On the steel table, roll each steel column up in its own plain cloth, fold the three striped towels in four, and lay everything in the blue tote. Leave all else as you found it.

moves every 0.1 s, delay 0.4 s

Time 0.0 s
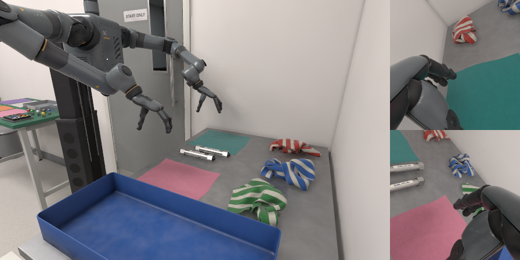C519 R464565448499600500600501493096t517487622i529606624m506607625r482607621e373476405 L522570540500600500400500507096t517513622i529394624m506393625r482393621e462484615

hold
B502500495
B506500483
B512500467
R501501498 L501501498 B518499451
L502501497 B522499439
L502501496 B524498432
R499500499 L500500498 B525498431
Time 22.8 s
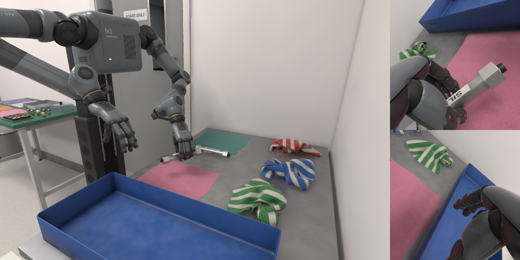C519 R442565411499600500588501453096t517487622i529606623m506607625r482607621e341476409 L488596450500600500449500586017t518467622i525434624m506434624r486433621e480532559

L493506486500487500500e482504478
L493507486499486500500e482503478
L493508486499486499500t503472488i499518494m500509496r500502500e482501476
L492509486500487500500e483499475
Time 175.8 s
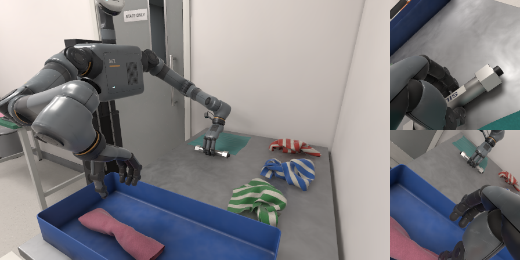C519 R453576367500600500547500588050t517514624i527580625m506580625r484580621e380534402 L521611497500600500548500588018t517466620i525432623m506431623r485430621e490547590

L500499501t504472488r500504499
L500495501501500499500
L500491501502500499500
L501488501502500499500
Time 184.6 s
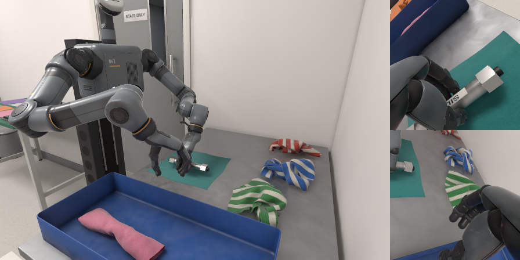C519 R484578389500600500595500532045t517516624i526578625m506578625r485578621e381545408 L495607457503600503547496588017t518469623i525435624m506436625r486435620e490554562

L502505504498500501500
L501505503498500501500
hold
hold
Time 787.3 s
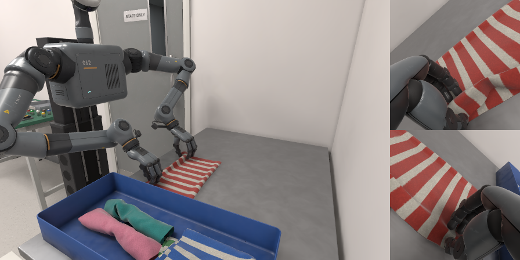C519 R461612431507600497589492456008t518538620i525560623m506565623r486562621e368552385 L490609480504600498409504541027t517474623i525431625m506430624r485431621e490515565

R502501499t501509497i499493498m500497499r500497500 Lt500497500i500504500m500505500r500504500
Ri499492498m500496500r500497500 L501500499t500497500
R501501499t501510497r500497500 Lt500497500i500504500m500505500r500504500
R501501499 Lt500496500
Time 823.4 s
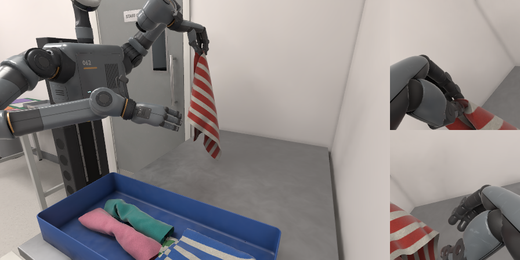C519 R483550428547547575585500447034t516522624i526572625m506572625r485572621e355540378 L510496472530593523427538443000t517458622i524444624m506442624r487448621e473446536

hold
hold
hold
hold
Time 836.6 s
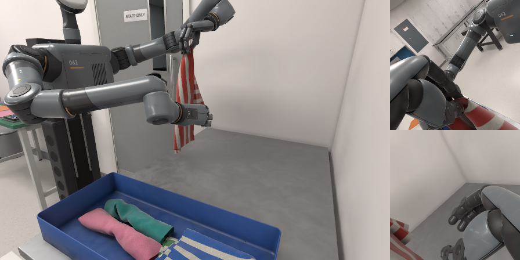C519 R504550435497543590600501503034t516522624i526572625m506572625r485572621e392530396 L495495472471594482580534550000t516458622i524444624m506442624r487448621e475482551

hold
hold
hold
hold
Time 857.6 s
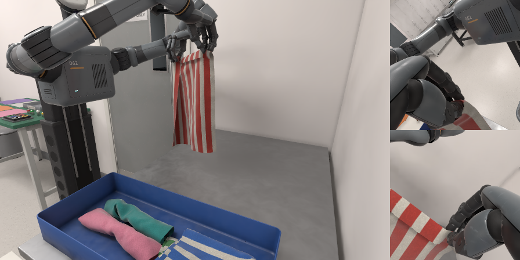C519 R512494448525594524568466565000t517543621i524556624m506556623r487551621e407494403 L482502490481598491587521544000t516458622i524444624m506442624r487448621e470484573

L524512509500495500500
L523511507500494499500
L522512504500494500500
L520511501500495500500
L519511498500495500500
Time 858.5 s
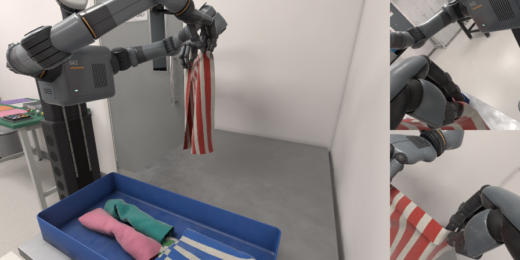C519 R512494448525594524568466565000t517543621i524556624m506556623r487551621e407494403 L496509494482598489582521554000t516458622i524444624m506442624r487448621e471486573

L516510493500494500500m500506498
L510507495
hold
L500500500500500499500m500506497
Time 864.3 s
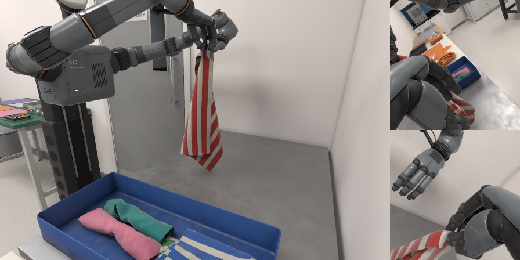C519 R512494448525594524568466565000t517543621i524556624m506556623r487551621e407494403 L514513501476597493549519585036t516479624i526427624m506427624r485427621e470487574

L507508505503488506500e497498505
L507508505502487506500
L507507505502487506500
L506509505503488506500
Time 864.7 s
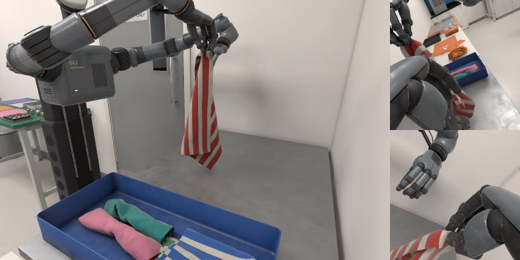C519 R512494448525594524568466565000t517543621i524556624m506556623r487551621e407494403 L517515504468594491531519593036t516479624i526427624m506427624r485427621e470488576

L507510504503488506500
L507510503503488507500
L506509502502488507500
L506509501502488506500
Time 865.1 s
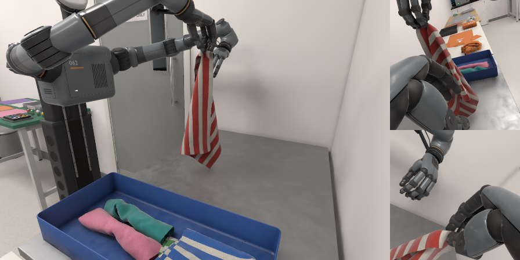C519 R512494448525594524568466565000t517543621i524556624m506556623r487551621e407494403 L520518506462592488513518597036t516479624i526427624m506427624r485427621e469488578

L505509501503488506500
L505509501503488506500
L504509500502488506500i500501500
L504509498499488506500
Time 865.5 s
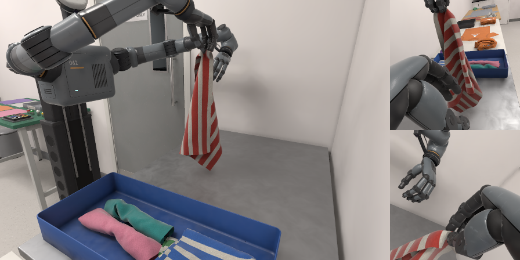C519 R512494448525594524568466565000t517543621i524556624m506556623r487551621e407494403 L523523508454587484491514599036t516479624i526427624m506427624r485427621e468489581

L504509498497488506500m500501500r500501500
L504509498497488506500
L502508497497489506500t500499500
L502509496497489506500
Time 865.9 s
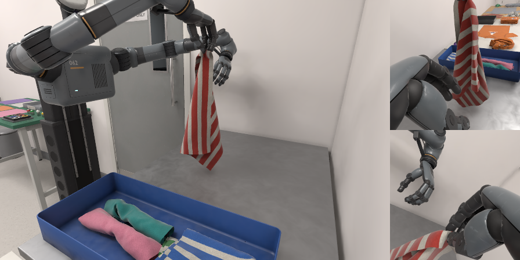C519 R512494448525594524568466565000t517543621i524556624m506556623r487551621e407494403 L525527507450584478473509596035t516479624i526427624m506427624r485427621e466490583

L502509494497488506500
L502510493497488506500e495507509
L502510493497489506500t500499500i500499500r500501500e495511509
L502510493497488506500t501495499i500502500m500501500e496512509
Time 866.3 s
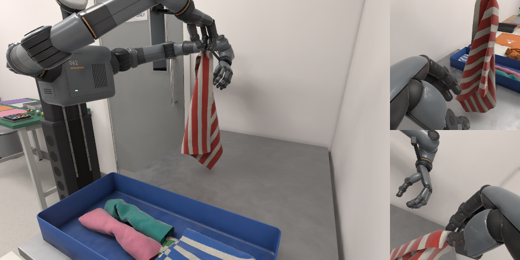C519 R512494448525594524568466565000t517543621i524556624m506556623r487551621e407494403 L526530506447577465456510589035t516479624i526428624m506428624r485428621e465491586

L502510492496488506500t500499500i500499500m500499500e496510508
L501510491496489506500t500496499i500502500m500501500e497508506
L500510489497489506500t500502500i500500501r500501500e496507506
L500511488497488506500t500499500i500501500m500501500e496507506
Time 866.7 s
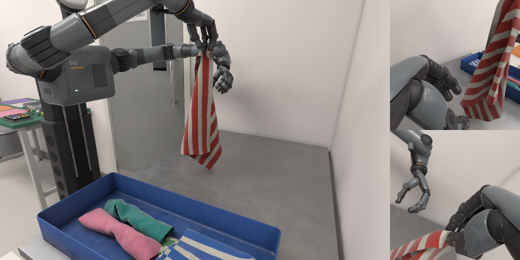C519 R512494448525594524568466565000t517543621i524556624m506556623r487551621e407494403 L527535502448571453440509579034t517478624i526427624m506428624r485428621e463495590

L500511488497488506500t500502500e497507505
L500511487497488506500i500501500m500501500
L500511487497488506500t500500501m500500501
L499511486496488506500t500495500i500503500m500501500
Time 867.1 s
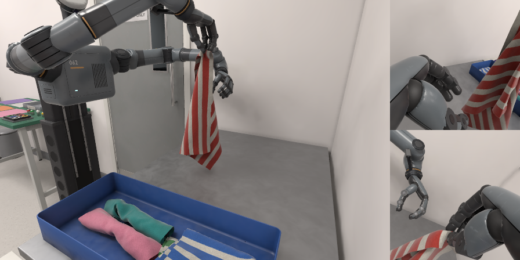C519 R512494448525594524568466565000t517543621i524556624m506556623r487551621e407494403 L528539498451563440426506567030t517475623i526428625m506429624r485429621e461498592

L499510488497490505500t500499500i500501500
L499505493t500501500
hold
hold
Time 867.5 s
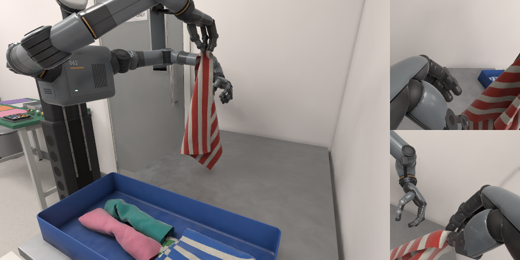C519 R512494448525594524568466565000t517543621i524556624m506556623r487551621e407494403 L528543492457556429415502553031t517476624i526429625m506429625r485429621e461500593

hold
hold
hold
hold
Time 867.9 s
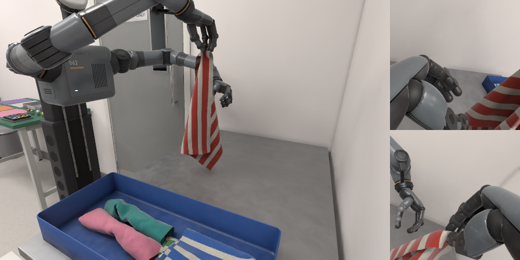C519 R512494448525594524568466565000t517543621i524556624m506556623r487551621e407494403 L528545489460553425412500547030t517476624i526430625m506430624r485429621e461500593

hold
hold
hold
hold
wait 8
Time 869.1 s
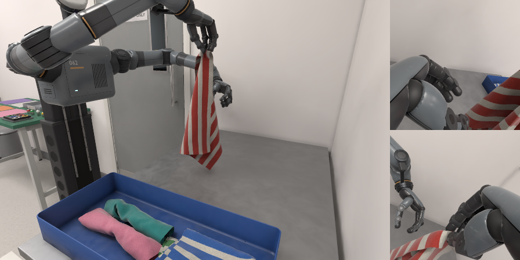C519 R512494448525594524568466565000t517543621i524556624m506556623r487551621e407494403 L528545489460553425412500547030t517476624i526430625m506430624r485429621e461500593

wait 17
L488501500499495501500t500501500i500499500m500499500r500499500
L476502500497490501500t500502500i500498500m500498500r500498500
L471503499496489501500
L474502497497490501500t500503500i500498500m500498500r500498500
L480502496497491501500t500502500
L486502495497493501500
L488502495498494501500
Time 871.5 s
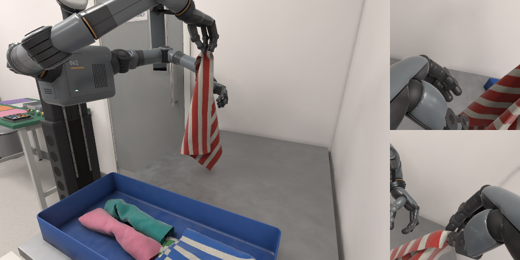C519 R512494448524594524568466565000t517543621i524556624m506556623r487551621e407494403 L521546488468550419407500537033t517478624i526429625m506428624r485428621e456495598

L488502495498493501500t500501500i500498500m500499500r500499500
L486503494497491501500
L485504491497490501500t500502500i500498500m500498500r500498500
L487504489497489501500
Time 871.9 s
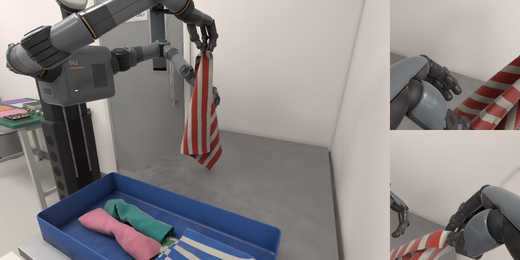C519 R512494448525594524568466565000t517543621i524556624m506556623r487551621e407494403 L514547486477546414403501526036t517479624i526428625m506427624r485427621e454485597

L491505487498491501500
L494506483e513494482
L496505481
L498504481
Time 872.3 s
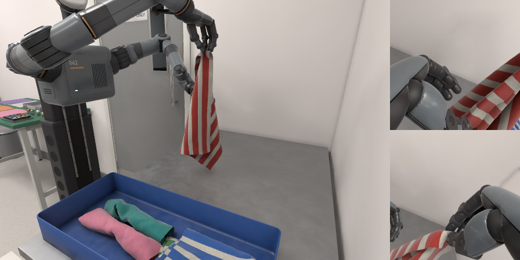C519 R512494448525594524568466565000t517543621i524556624m506556623r487551621e407494403 L509547483489542410401501513038t517480624i526426625m506425624r485425621e455480594

L500503484
L500502488
L499501491
L498501492e505497489
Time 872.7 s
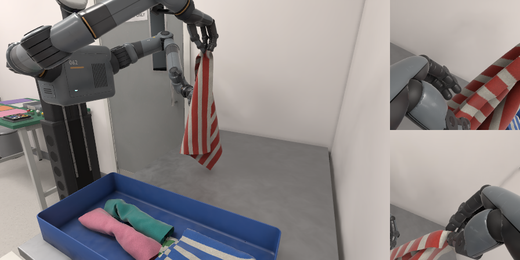C519 R512494448525594524568466565000t517543621i524556624m506556623r487551621e407494403 L507550475493541409400500507040t516481624i526425625m506425624r485425621e461478585

L499501493e504496489
L499500495e503498491
L499500497
hold
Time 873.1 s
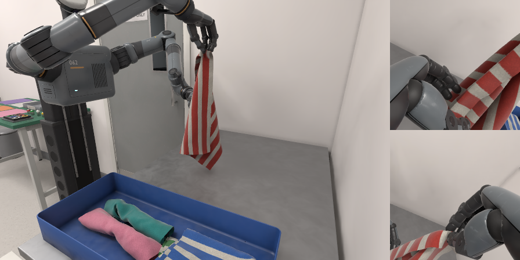C519 R512494448525594524568466565000t517543621i524556624m506556623r487551621e407494403 L507551471493541409400500507040t516481624i526425625m506425624r485425621e464478582

L500500500
hold
hold
L501500499500505500500
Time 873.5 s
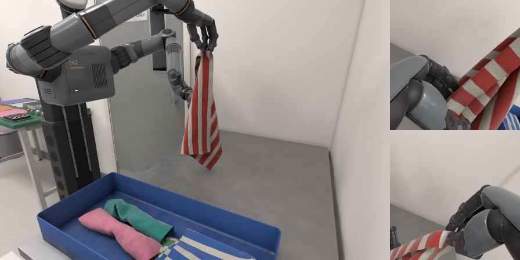C519 R512494448525594524568466565000t517543621i524556624m506556623r487551621e407494403 L507551469493541409400500507040t516481624i526425625m506425624r485425621e465476578

L501499499500510500500m500501500r500501500
L502500500500512500500
L502500499500513500500t500499500i500501500
L502500499499513500500
L502500499500511500500
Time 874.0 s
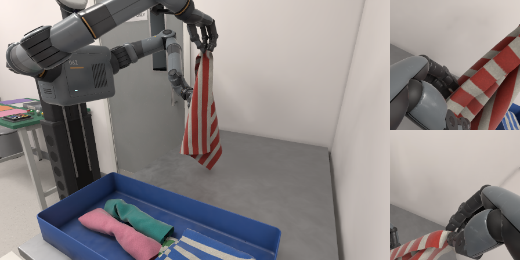C519 R512494448525594524568466565000t517543621i524556624m506556623r487551621e407494403 L507551468487541410401500515040t516481624i526425625m506425624r485425621e465478580

L501500501500506500500
hold
hold
L500499499t500498500i500502500m500502500r500502500
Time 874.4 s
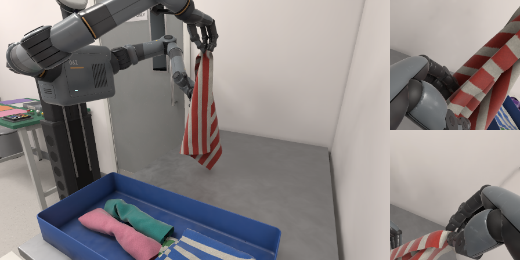C519 R512494448525594524568466565000t517543621i524556624m506556623r487551621e407494403 L507551468470541414405500533038t517481624i526426625m506426624r485425621e465486584

L500500499500500500500t501495500i500503500m500501500
Lt500498500i500502500m500502500
Lt500494499i500504499m500502500
Lt500499500i500502500r500503500
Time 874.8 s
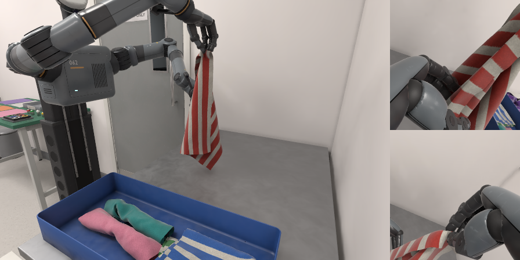C519 R512494448525594524568466565000t517543621i524556624m506556623r487551621e407494403 L507551468469540414406500534037t517480624i526427625m506426624r485426621e464487585

Lt500498500m500501500
Lt501493499i500504500m500502500r500504500
Lt500501500i500499500m500501500
Lt500493498i500504499m500503499
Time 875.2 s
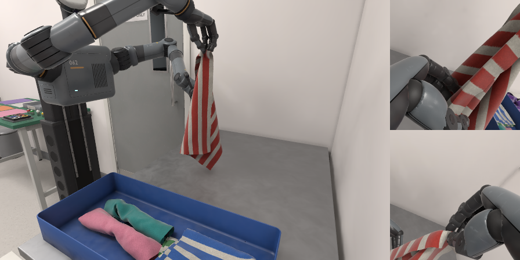C519 R512494448525594524568466565000t517543621i524556624m506556623r487551621e407494403 L507551468469541414406500534029t517475623i526430624m506429624r485428621e465487585

Lt499502500i500500501m500502500
Lt500497500i500502500m500501500r500502500
L499499499t501492499i500505499m500502500
Lt500500501i500502500m500503501r500502500
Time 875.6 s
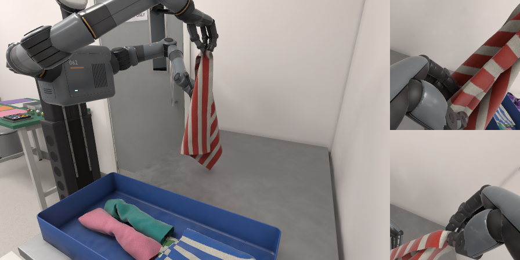C519 R512494448525594524568466565000t517543621i524556624m506556623r487551621e407494403 L507551468469540414406500534023t517471622i525433624m506431624r486432621e465487585

Lt500496499i500505499m500502500r500506500
Lt499505501i500498500r500501500
Lt500501500i500501500m500501499r500504500
Lt501494498i500503499m500503499r500503500
Lt502484496i499509498m500505499
